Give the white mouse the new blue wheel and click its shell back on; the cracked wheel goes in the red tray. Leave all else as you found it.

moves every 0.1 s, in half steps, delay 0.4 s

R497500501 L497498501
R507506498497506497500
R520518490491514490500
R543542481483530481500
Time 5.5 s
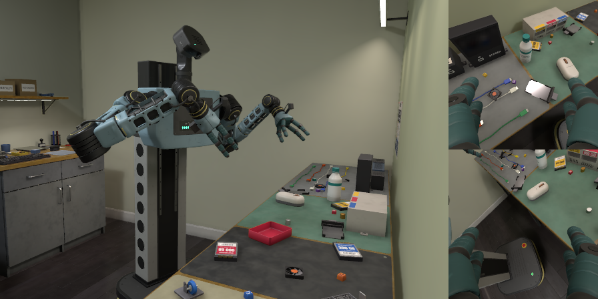C508 R502535526548568556543537418112t519434631i519566631m481566631r481434631e409535487 L583541630542567439417501444112t519566631i519434631m481434631r481566631e508556685

R563564472477544470500
R575582468472554465500 L500500500
R581590463472560460500
R576588466472564458500
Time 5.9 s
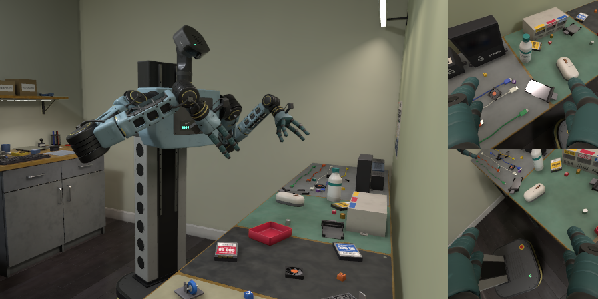C508 R505537525552568552541534415112t519434631i519566631m481566631r481434631e409535487 L583541630542567439417501444112t519566631i519434631m481434631r481566631e508556685

R566580470474566459500
R549566481475570463500
R534552489478574467500
R521536495480578472500
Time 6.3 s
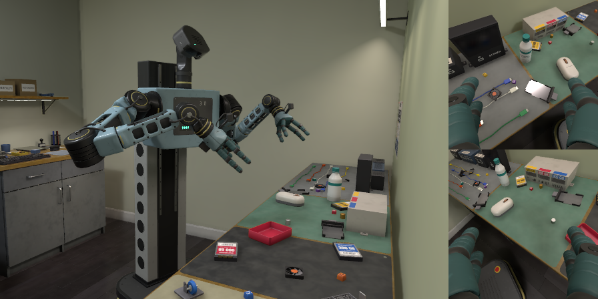C508 R517550519575562524518516403112t519434631i519566631m481566631r481434631e406539490 L583541630542567439417501444112t519566631i519434631m481434631r481566631e508556685

R510524497482582474500
R498510506485584482500
R488500517488586485500e581590629
R481490523493576489500
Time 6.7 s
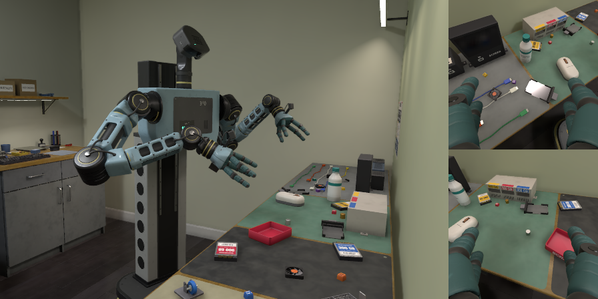C508 R526561514587547486483503401112t519434631i519566631m481566631r481434631e407554499 L583541630542567439417501444112t519566631i519434631m481434631r481566631e508556685

R479488524496562492500
R483490517498544495500
hold
R494496504
